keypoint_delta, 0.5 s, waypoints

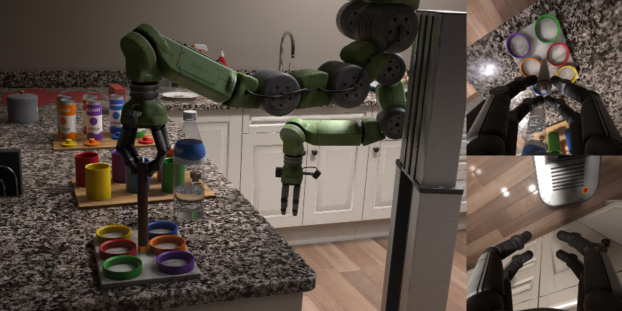R 206 662 1807, 0 100 0, -16 0 -99, 40, tips 18 -28 147, 18 28 146, -18 28 146, -18 -28 146. L -177 359 1207, 0 100 0, -98 0 20, 19, tips 18 17 146, 18 -18 147, -18 -7 143, -18 7 143. Base. Camera 1471, 1 26 96, 100 -3 0

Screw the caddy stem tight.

R500500501501500503499500494t500500500i500500500m500500500r500500500 L486500497495500462506500539t500507500i500493500m500486503r500515503
